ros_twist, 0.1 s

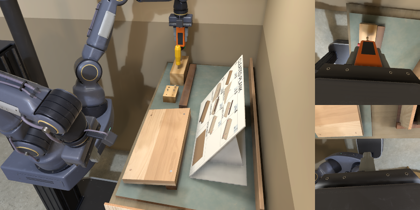R 318 -291 260, 0 31 -95, 0 -95 -31, 0. L 407 572 206, 0 1 -100, 100 0 0, 42. Base. Camera 617 -713 798, -21 76 -61, 97 23 -6

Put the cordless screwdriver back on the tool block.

right_twist: {linear: {x: 0.000, y: 0.000, z: 0.000}, angular: {x: 0.00, y: 0.00, z: 0.00}}
right_gripper: {position: 0.001}
left_twist: {linear: {x: -0.004, y: 0.002, z: -0.092}, angular: {x: 0.00, y: 0.00, z: 0.00}}
left_gripper: {position: 0.032}
cmd_vel: {linear: {x: 0.000, y: 0.000}, angular: {z: 0.00}}
